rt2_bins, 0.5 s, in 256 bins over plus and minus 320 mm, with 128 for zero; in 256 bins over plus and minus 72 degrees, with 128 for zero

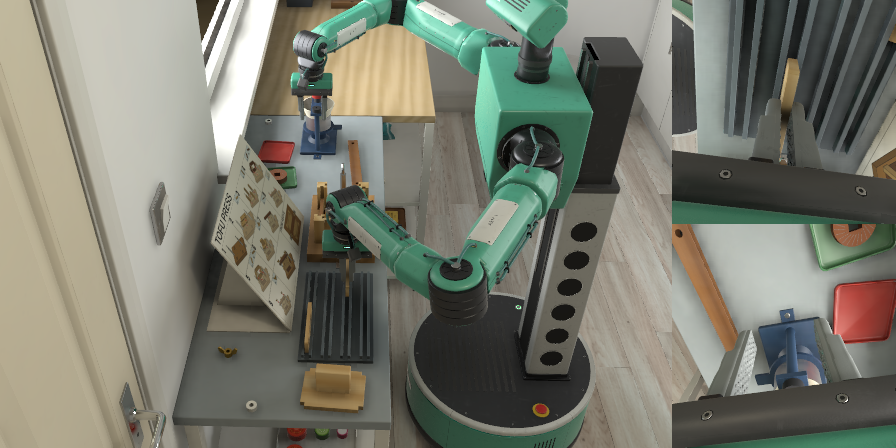R 583 -244 180, 0 0 -100, 100 0 0, 50. L 472 292 67, 0 -1 -100, 100 2 0, 7. Base. Camera 438 1539 1219, 4 -78 -63, -100 -4 -1

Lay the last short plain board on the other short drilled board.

0 128 128 128 128 128 128 139 115 93 157 128 128 172 255 128 128 128
